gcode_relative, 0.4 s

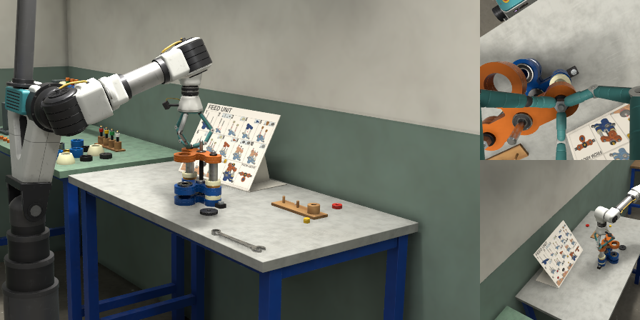R 604 58 149, 0 0 -100, 84 54 0, 15, tips 0 -13 166, 13 6 165, -11 9 167. Base. Camera -711 -2015 644, 58 79 -21, 81 -59 1

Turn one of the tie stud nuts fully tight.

G91 G1 X-0.3 Y-0.1 Z-0.1 A0.0 B0.1 C-6.7 S11.8
